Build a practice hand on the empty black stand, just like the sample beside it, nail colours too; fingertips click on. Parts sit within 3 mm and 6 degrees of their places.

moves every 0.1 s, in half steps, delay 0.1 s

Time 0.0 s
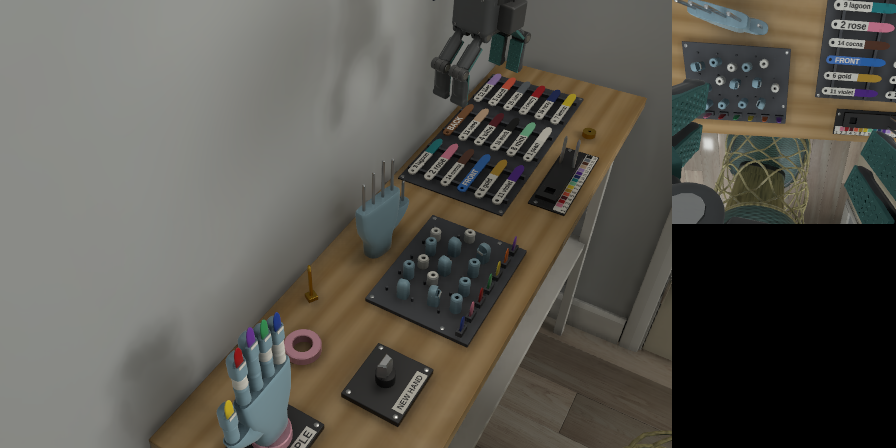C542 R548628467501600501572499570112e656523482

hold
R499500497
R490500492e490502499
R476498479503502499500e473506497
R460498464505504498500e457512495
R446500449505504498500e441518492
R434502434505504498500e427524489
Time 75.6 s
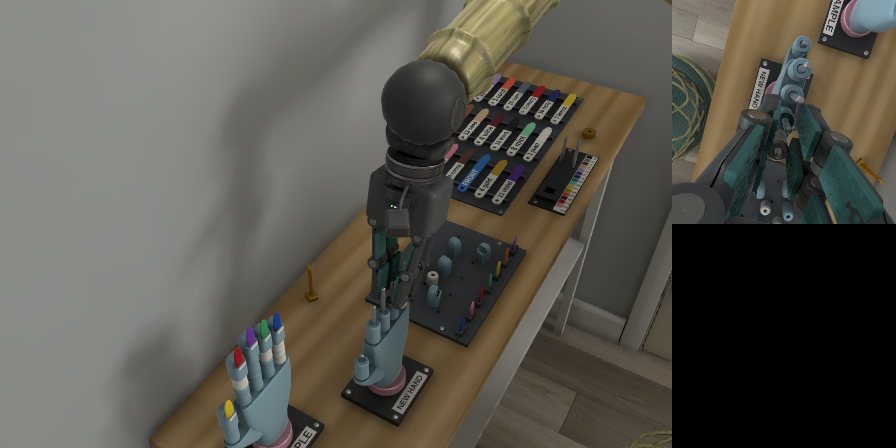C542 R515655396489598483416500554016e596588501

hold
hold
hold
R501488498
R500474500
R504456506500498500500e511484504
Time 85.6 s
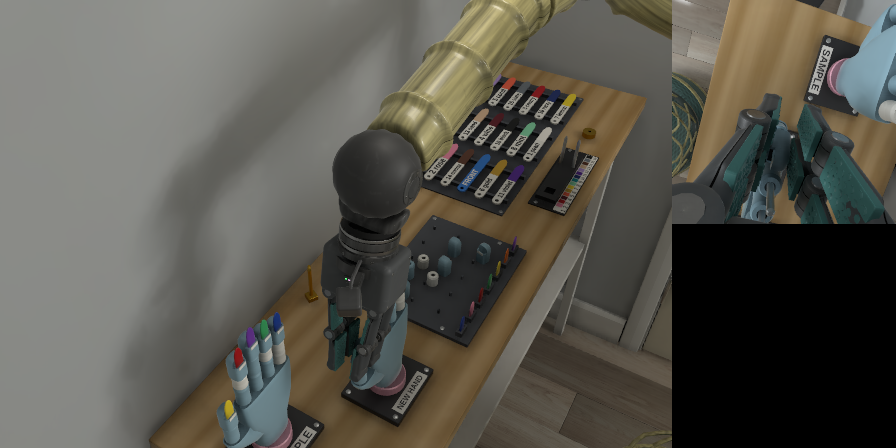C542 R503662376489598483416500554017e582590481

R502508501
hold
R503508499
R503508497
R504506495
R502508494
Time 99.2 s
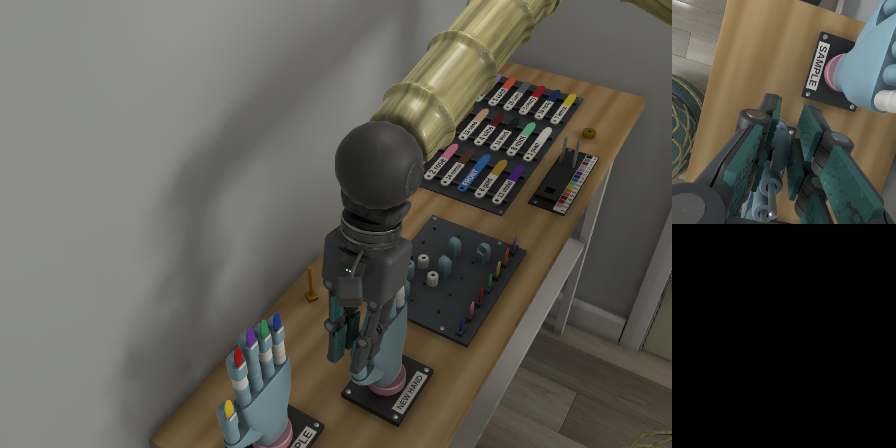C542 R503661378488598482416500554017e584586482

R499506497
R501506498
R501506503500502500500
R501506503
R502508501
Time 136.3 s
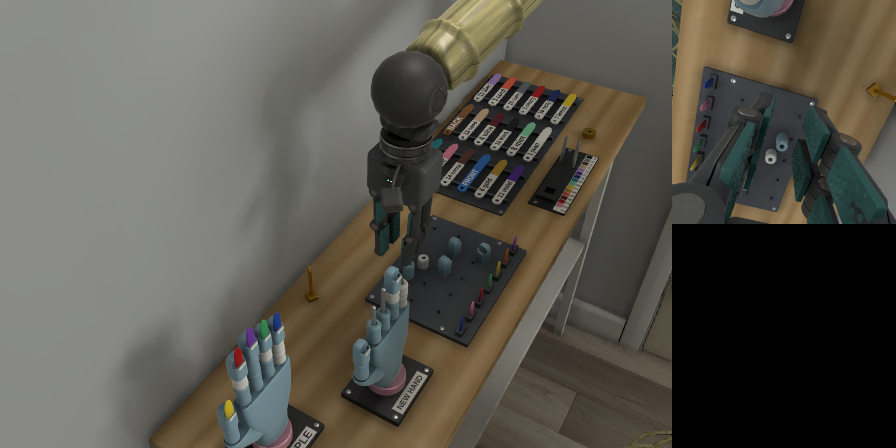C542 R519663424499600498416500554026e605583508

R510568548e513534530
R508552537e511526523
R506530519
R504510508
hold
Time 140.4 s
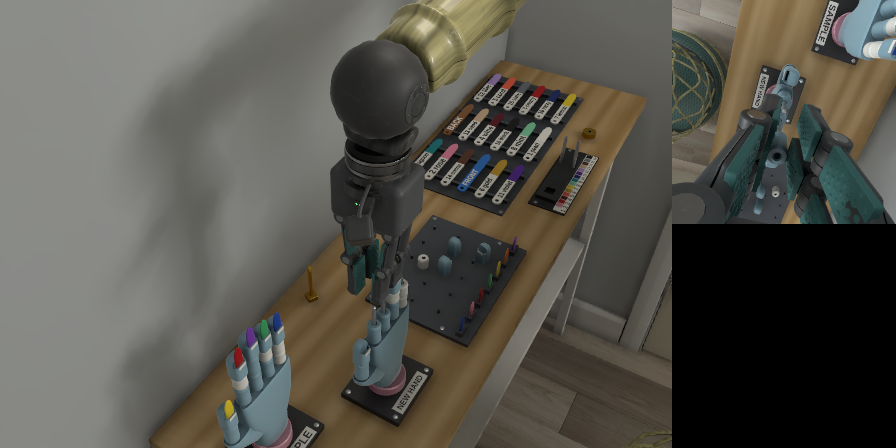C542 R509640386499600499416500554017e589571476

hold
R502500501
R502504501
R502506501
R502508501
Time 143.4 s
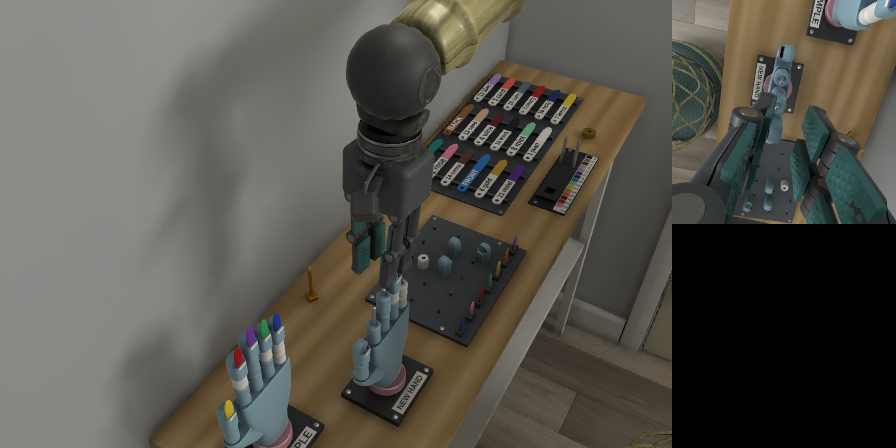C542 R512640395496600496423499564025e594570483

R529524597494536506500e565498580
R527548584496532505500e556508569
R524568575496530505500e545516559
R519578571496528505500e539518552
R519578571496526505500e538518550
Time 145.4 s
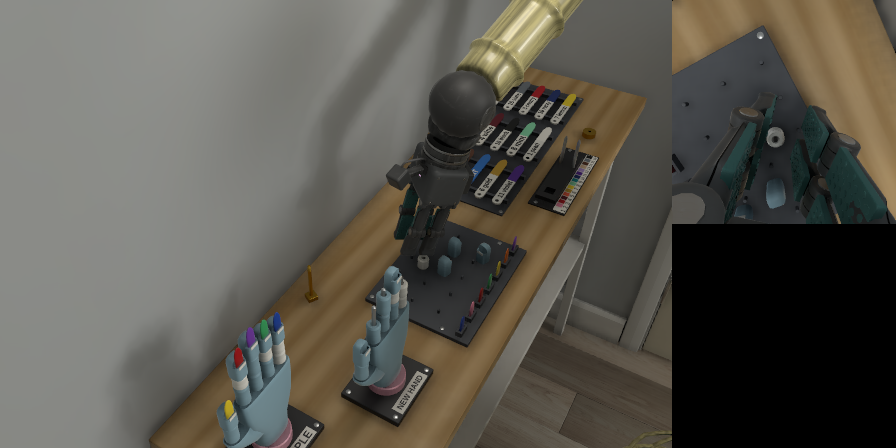C542 R527683445478597495479500598025e623579521

R502530501e491514501
R502526501e491514501
R500522500e493512502
R501514498e494508500
Re498504499
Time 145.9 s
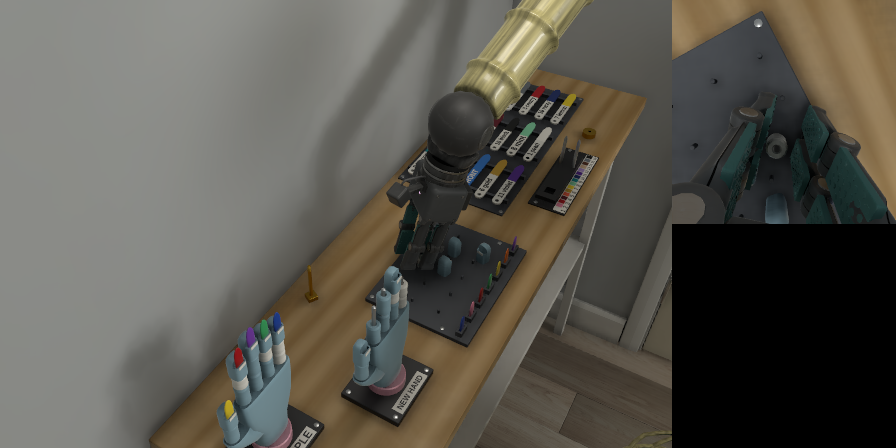C542 R527690445478597495479500598025e621582521

hold
hold
R500498500500500500475
hold
R500500500
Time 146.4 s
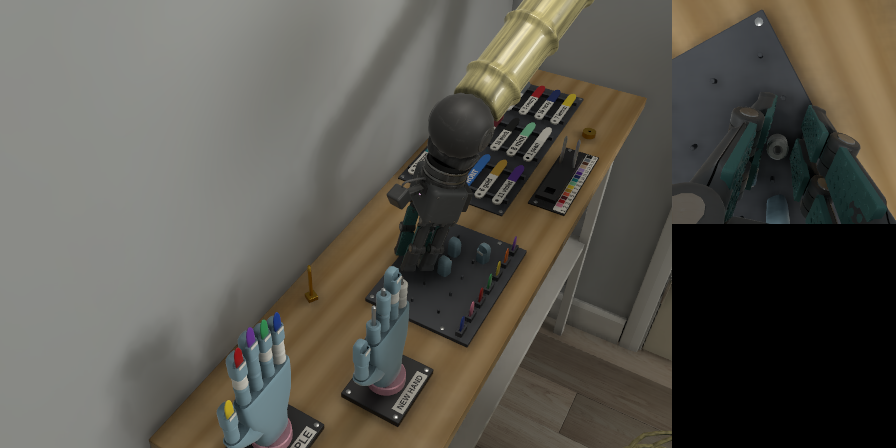C542 R527690445478597495479500598019e621583521

hold
R500498500
R500486500
R499468497
R495446485500496500500e506480494
R489428471500490500500e501478490
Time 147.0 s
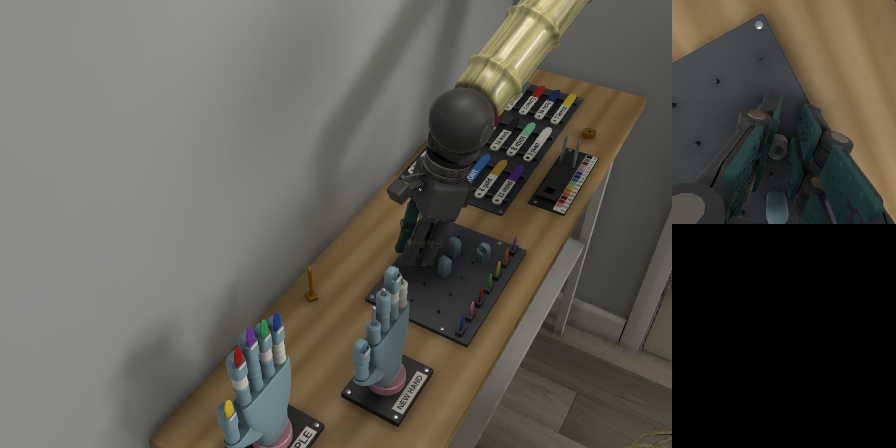C542 R527687445478597495479500598017e622581521

R485424454501482498500e490476480
R479426439500478500500e480478472
R477426432500476500500e477482470
R476424432500476500500e475484470
R477426434500476500500e473486469
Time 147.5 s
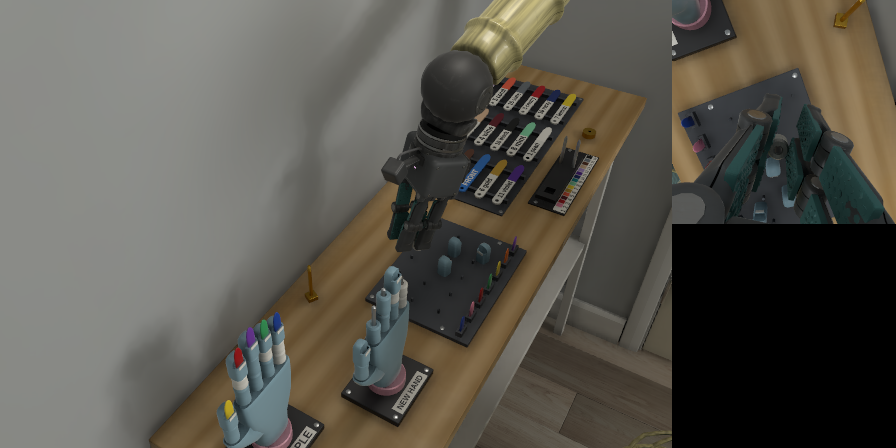C542 R523667432480598492463500593017e619574515

R477428434499476502500e473486469
R477426432499476502500e472488466
R477428432500476500500e469490463
R475434427500474500500e464492457
R473444422499472502500e457496453
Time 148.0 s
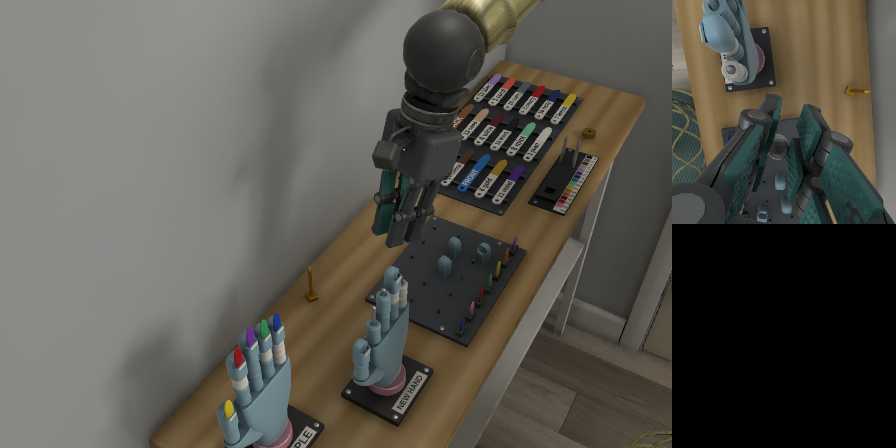C542 R517647414482598488443500582017e611571505

R471460415499470502500e448506450
R469478408498468499500e441514445
R467496408498468499500e439522440
R470510413499470502500e442528443
R480526442499478502500
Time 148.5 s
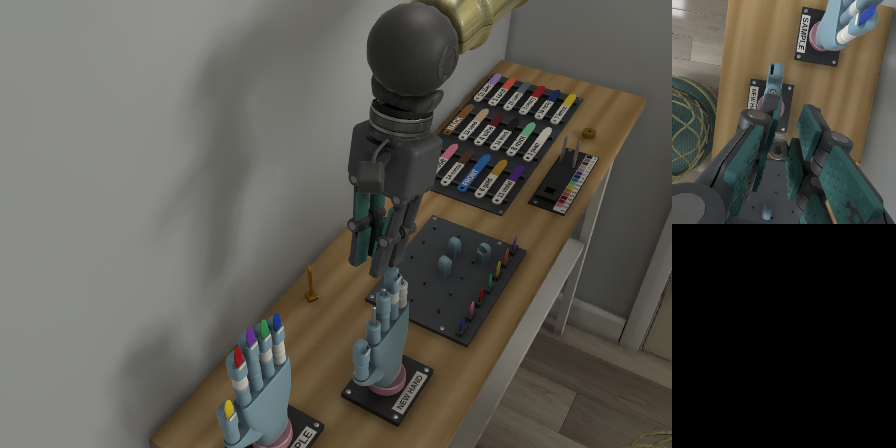C542 R509638391487598483422501562017e597573490

R492532474499490502500
R498522493
hold
R500502500
hold
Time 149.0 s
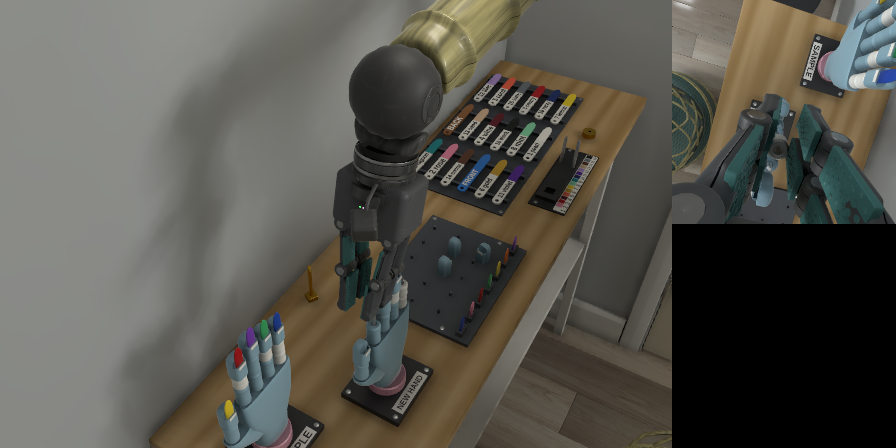C542 R506643382488597481416500554017e591577485

hold
hold
R502502501
R504504501
R504506501
R502508501
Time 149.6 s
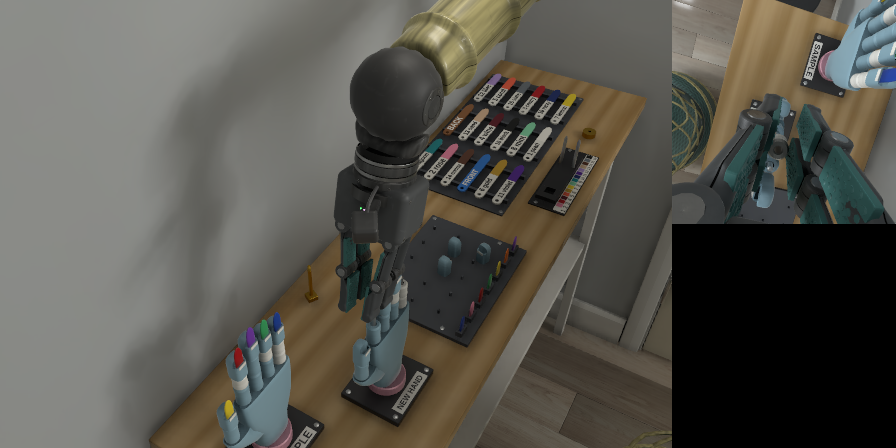C542 R507644382488597481416500554017e591577485

R500510500
R500508500
hold
hold
R500514500e496512505
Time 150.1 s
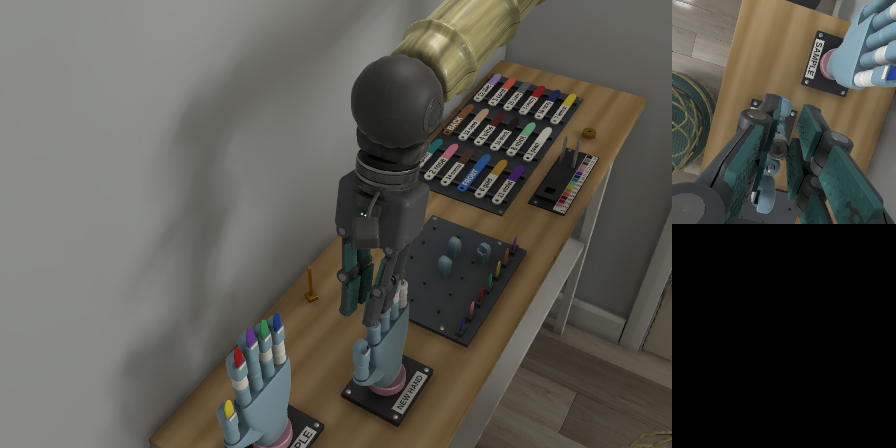C542 R507646383488597481416500554017e591577486

R500528500
R500532500
R500524500
R502514501
hold
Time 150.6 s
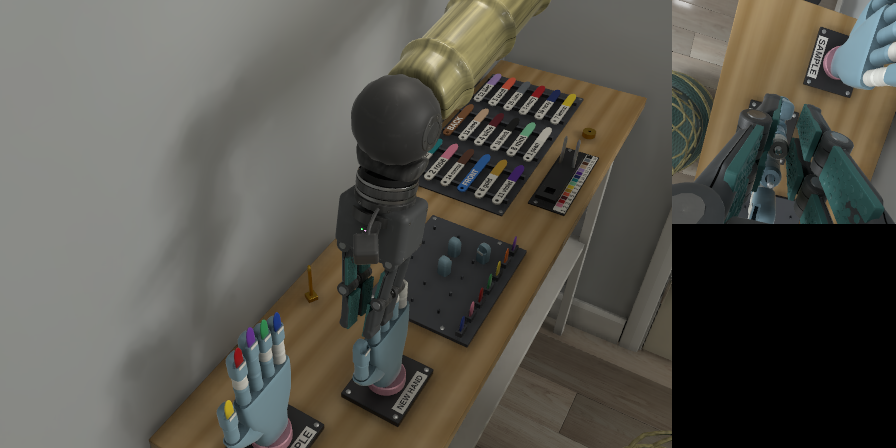C542 R507652383488597481416500554017e590580486

R500502500
hold
R500502500500500500510
hold
hold
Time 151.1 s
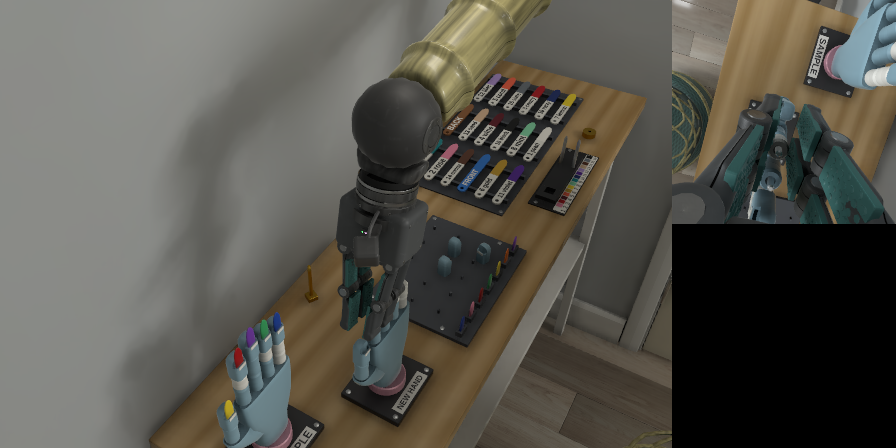C542 R507652383488597481416500554020e590580486

hold
R500496500
R500484500
R501466503e504490499
R507442515501510498500e520472505
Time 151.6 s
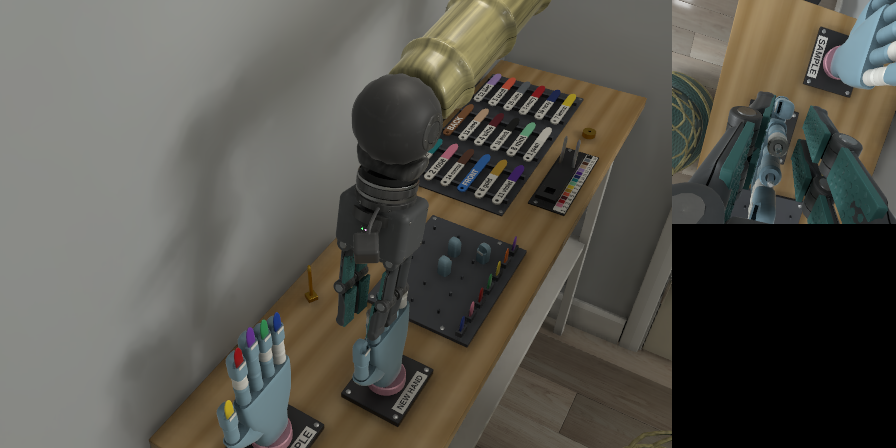C542 R507650383488597481416500554027e590579486

R516430533503524497500e536454511
R529450561503542497500e553444523
R540486584504556495500e564442534
R542506596505564493500e566448536
R543516594505564491500e561456530
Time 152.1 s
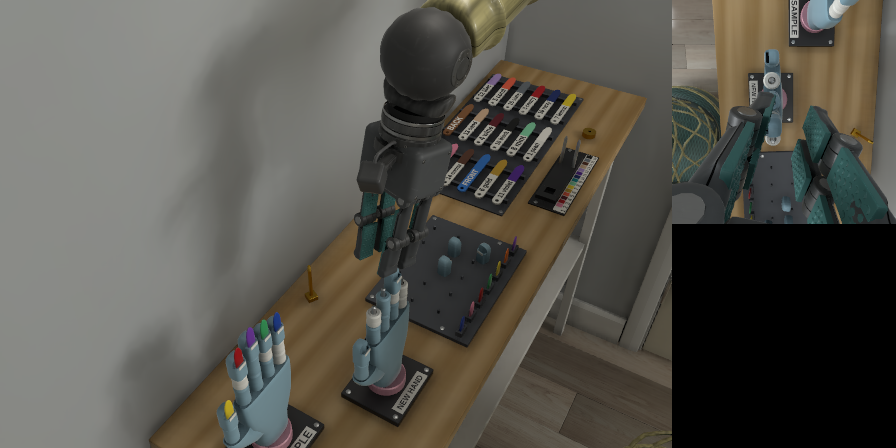C542 R514640398485598489440500580027e601567491

R540536589503560491500e552468527
R539556586503558491500e543478524
R538568584503556492500e536486524
R538570579501556492500e532492522
R538568579501556492500e529494521
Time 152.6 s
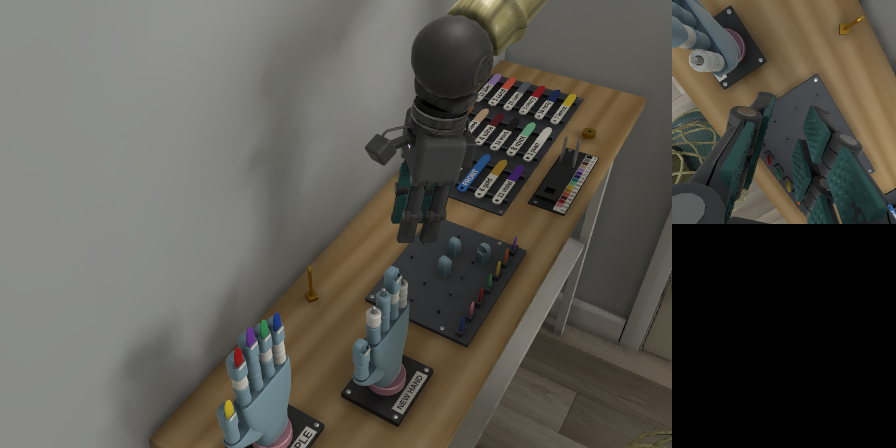C542 R523651420488599498487500599027e615560500

R537568581501554492500e526498522
R538568579498554493500e525500524
R538568579498556493500e525504524
R538568579498556493500e524506523
R534564576498552493500e521510524
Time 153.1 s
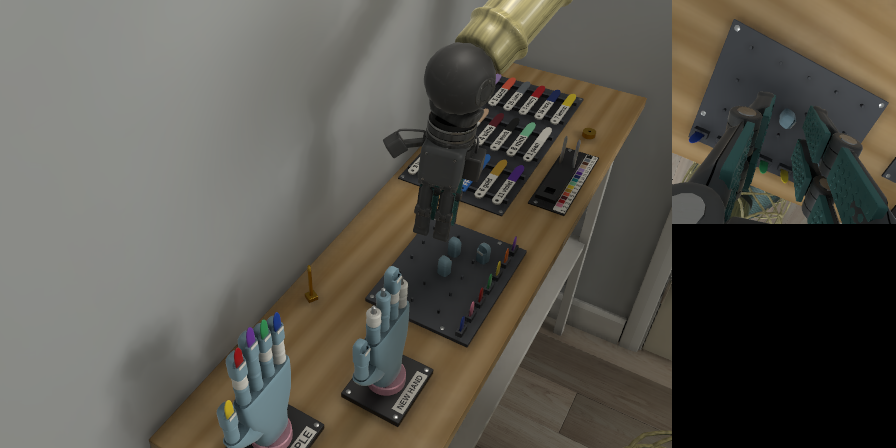C542 R534671444495600502543501590027e623560506

R529552561498542495500e518508521
R521538543499530497500e512506515
R511518523501516498500
hold
hold
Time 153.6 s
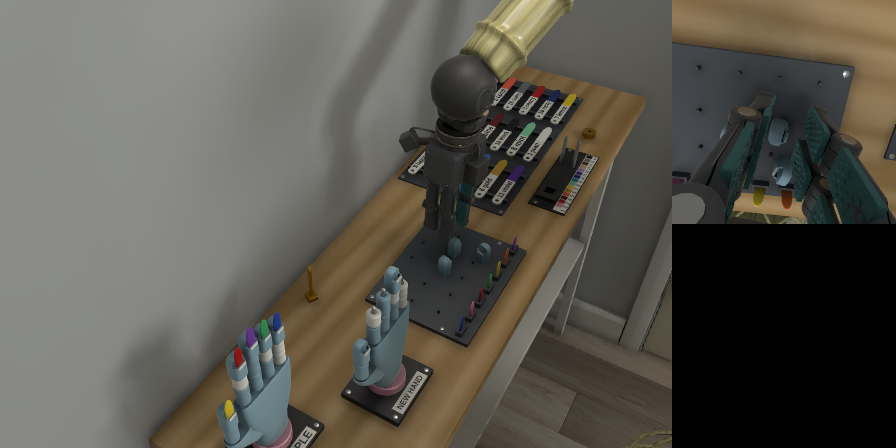C542 R540682456499600501567500574027e627562512

hold
R500500500
hold
R501508498
R503520499
R503528499500502500500
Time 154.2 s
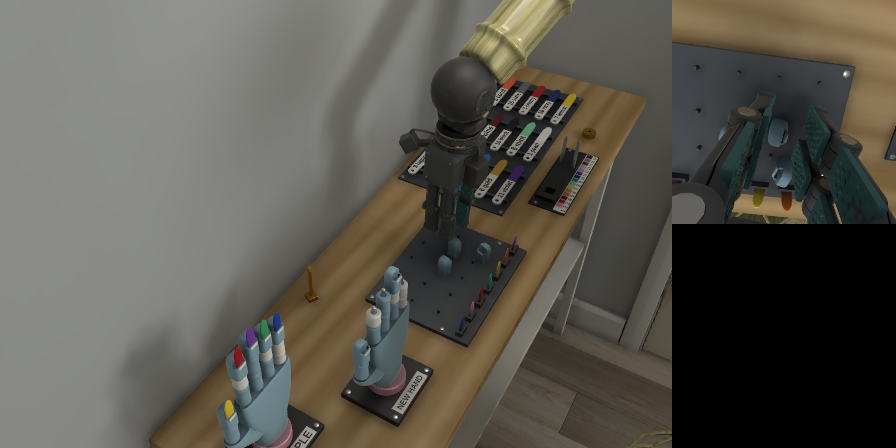C542 R540683456499600501567500574027e626562511

R501530498
R501528498e488516504
R500526500
R500520500
hold
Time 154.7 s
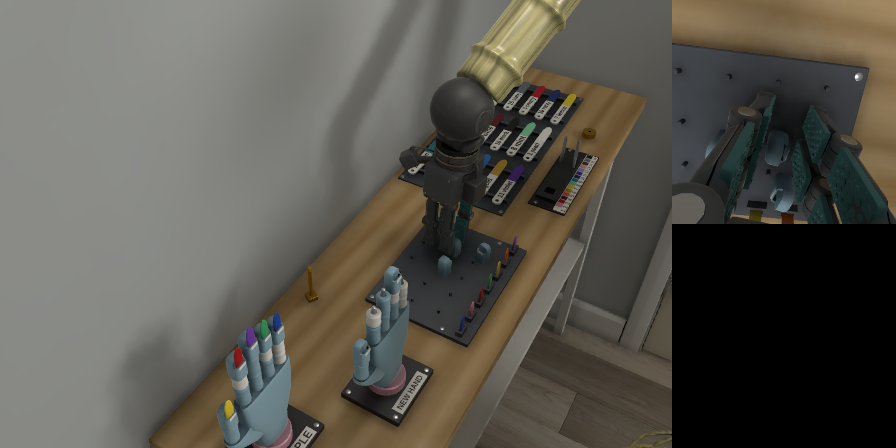C542 R540691456499600501568500573027e623565511

hold
hold
hold
R500500500500500500473
hold
hold
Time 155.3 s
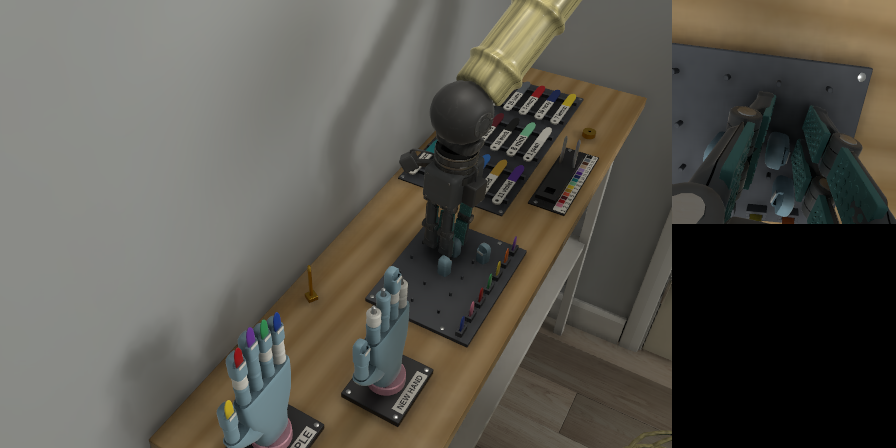C542 R540691456499600501568500573022e622565511

hold
R500492500
R500478500
R496458488500508500500
R486438467500524500500e504464472
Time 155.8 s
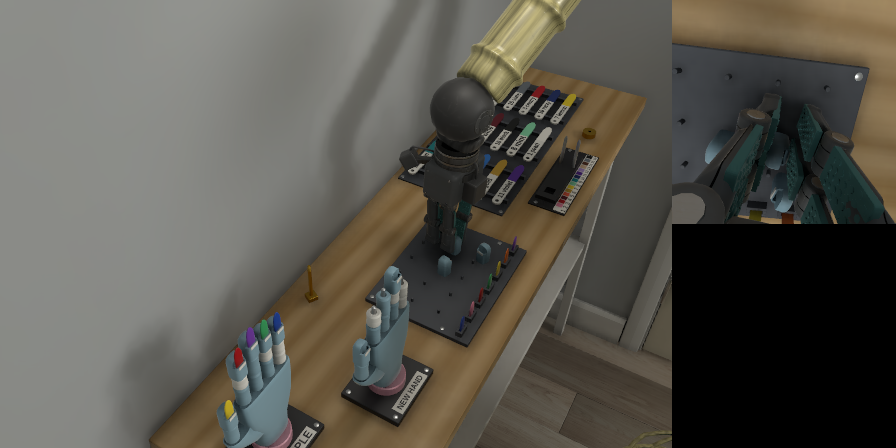C542 R540689456499600501568500573017e623564511

R477426445501540498500e493454453
R472426430499552497500
R470426423498558499500
R468426423500558500500e482444419
R470426423500558500500e484448420
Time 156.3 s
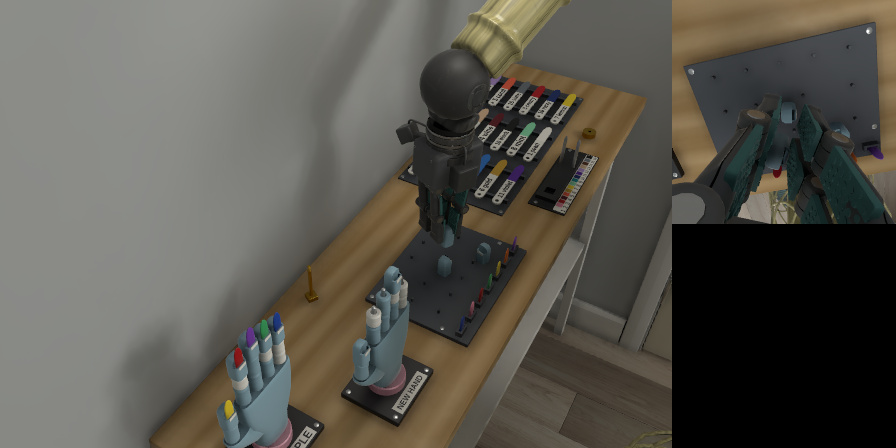C542 R534671441500600501591500542017e621551496

R468428423500558500500e487450417
R469428421498558499500e490452414
R470428423498558499500e493456413
R470428423500558500500e496458411
R468428423500558500500e497462408
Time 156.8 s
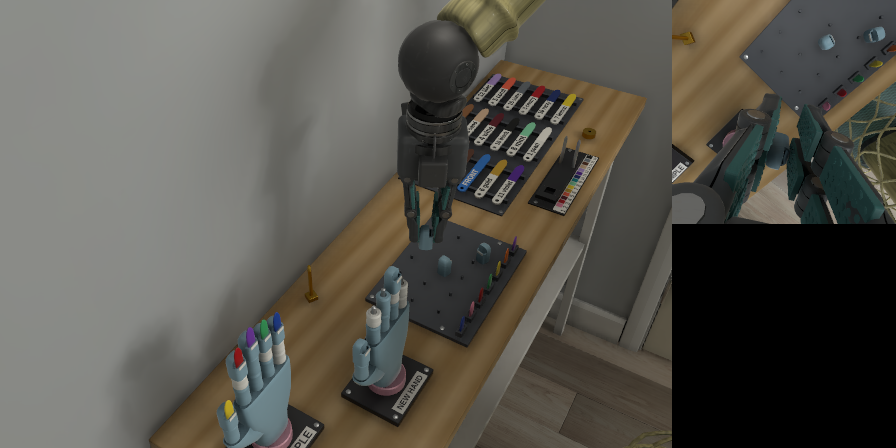C542 R526651420501600502599499488017e618537473

R471448428500554500500e492472414
R477486441500544500500
R483520464499528502500
R492538487497512501500
R501532498
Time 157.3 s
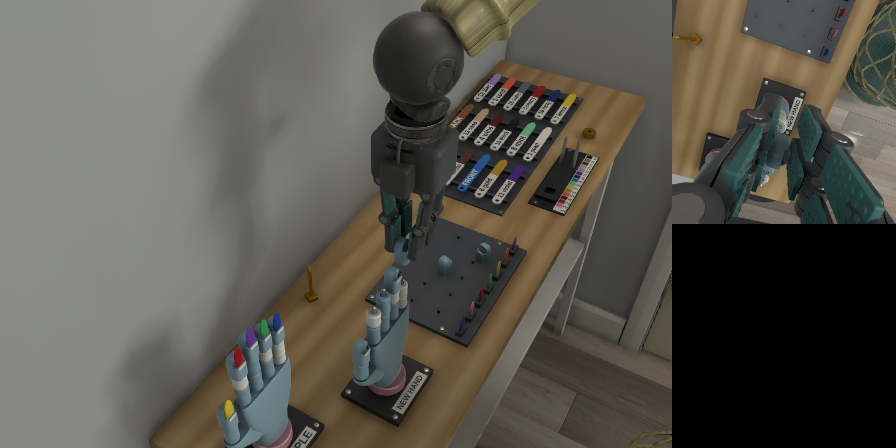C542 R520642403501600502585500447017e615531451

R502516501
hold
hold
hold
R502502501
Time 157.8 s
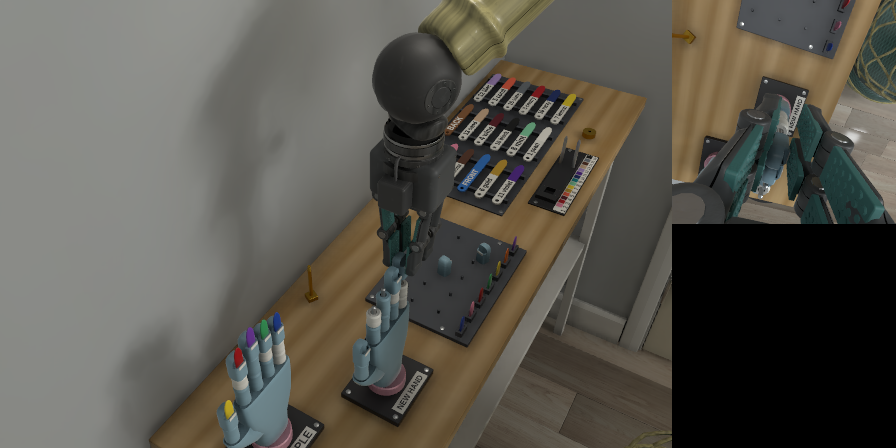C542 R519647403501600501584500446017e613532451

R502506501
R502510501
R500510500
R500510500e495506502
R500512500e495506502
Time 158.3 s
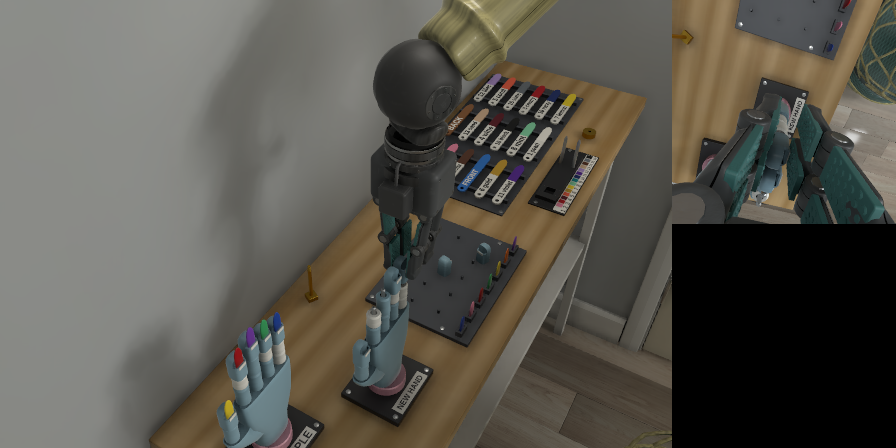C542 R520649403501600501584500446017e613533451

R500514500e494504500
R500516500e492504497
R500518500e492506497
R501522498e491508497
R499526497e489508494
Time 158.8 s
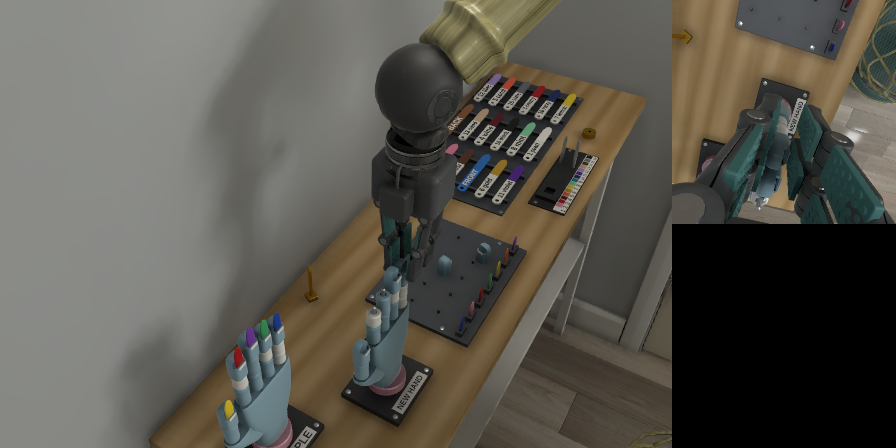C542 R520650403500600500584500446017e612533452

R498526499e487508493
R501528498e487508493
R499532497e486510493
R496502499501500498500e499500497
R498502499
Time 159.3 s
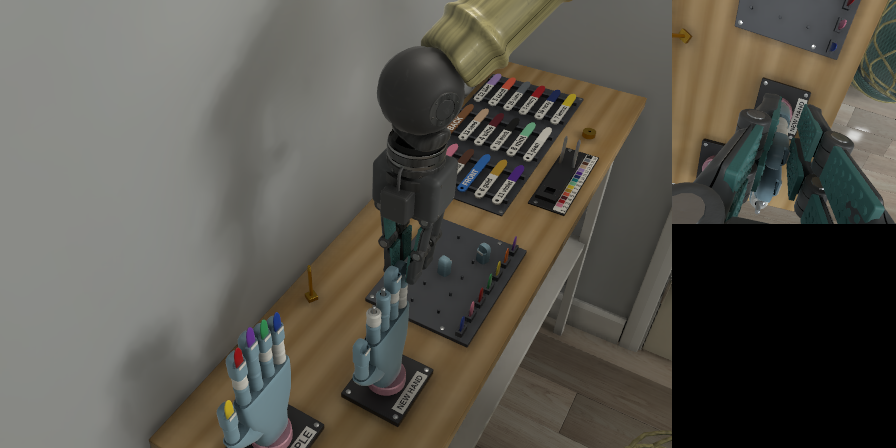C542 R520651403500600500584500446017e612534452

hold
hold
hold
hold
hold
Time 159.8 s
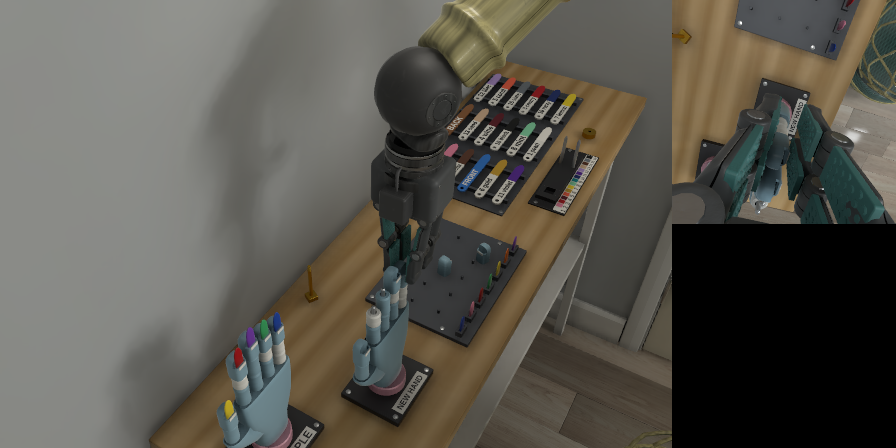C542 R520651403500600500584500446017e612534452

R500500500
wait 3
R500500500500500500510
R500500500500500500509
hold
hold
R500498500
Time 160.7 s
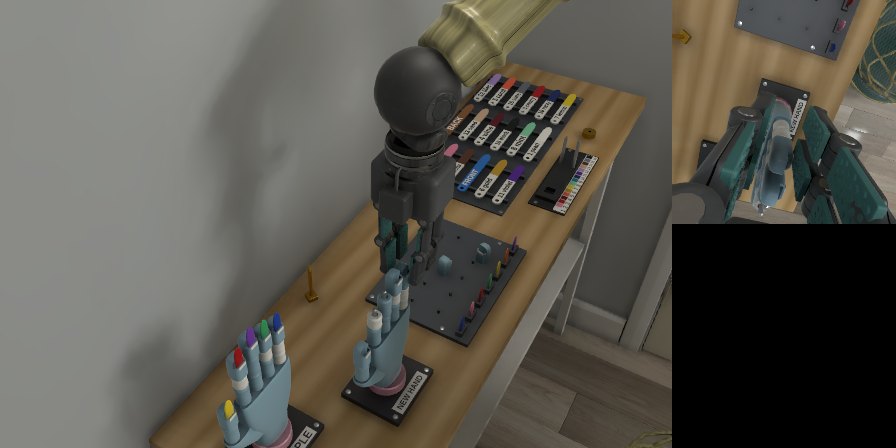C542 R520651403500600500584500446026e612534452

R501486498503502499500
R503472499503500499500
R512464515500488500500
R523464536500476500500e531492549
R537496558500462500500e529504572
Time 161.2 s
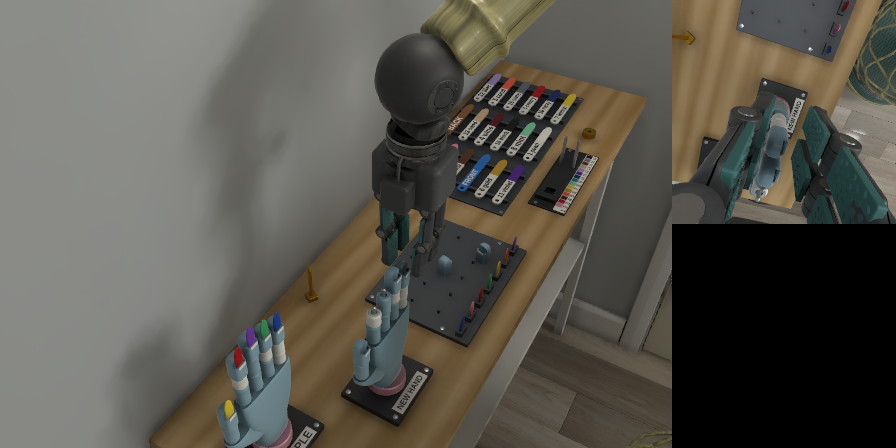C542 R520647403501600501585500447026e615532452

R545540569500452500500e522516587
R548564573500448500500e516526591
R550568575500448500500e517530589
R550568575502448501500e518534587
R550566573502448501500e520538586
